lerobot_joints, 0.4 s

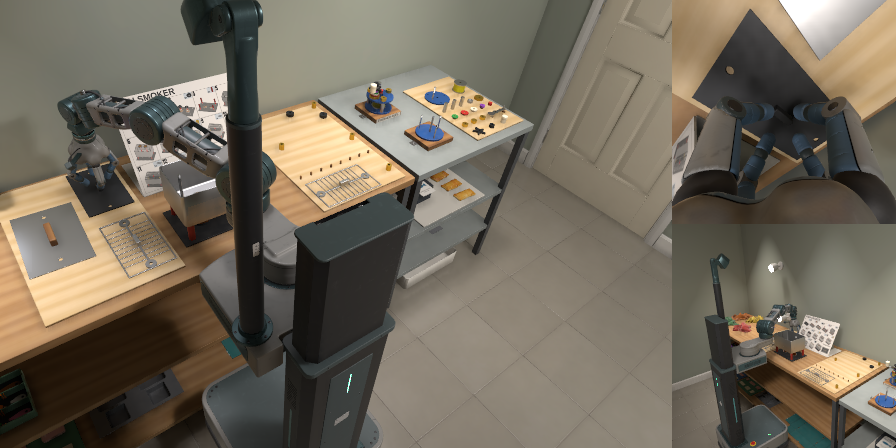R joints -5 -24 66 43 8 64 21, 732 262 55, 12 0 -99, 99 1 12, 43, tips 0 -31 158, 30 0 157, 0 31 157, -30 0 157. Torso joints 593. Base. Camera -631 461 1063, 55 -48 -68, -59 -80 9
{"j1.pos": -4.6, "j2.pos": -24.2, "j3.pos": 66.3, "j4.pos": 43.4, "j5.pos": 8.0, "j6.pos": 64.0, "j7.pos": 20.9, "grip.pos": 27, "thumb_x.pos": 0.0, "thumb_y.pos": -31.0, "thumb_z.pos": 157.5, "index_x.pos": 30.4, "index_y.pos": 0.0, "index_z.pos": 157.3, "middle_x.pos": 0.0, "middle_y.pos": 30.7, "middle_z.pos": 157.4, "ring_x.pos": -30.3, "ring_y.pos": 0.0, "ring_z.pos": 157.3, "t1.pos": 593.2, "forward.pos": 0.0, "left.pos": 0.0, "turn_left.pos": 0.0}

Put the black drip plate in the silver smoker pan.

{"j1.pos": -4.1, "j2.pos": -24.6, "j3.pos": 67.8, "j4.pos": 44.4, "j5.pos": 6.3, "j6.pos": 61.3, "j7.pos": 22.0, "grip.pos": 27, "thumb_x.pos": 0.0, "thumb_y.pos": -30.4, "thumb_z.pos": 157.6, "index_x.pos": 30.8, "index_y.pos": 0.0, "index_z.pos": 157.8, "middle_x.pos": 0.0, "middle_y.pos": 30.7, "middle_z.pos": 157.8, "ring_x.pos": -30.6, "ring_y.pos": 0.0, "ring_z.pos": 157.5, "t1.pos": 593.2, "forward.pos": 0.0, "left.pos": 0.0, "turn_left.pos": 0.0}
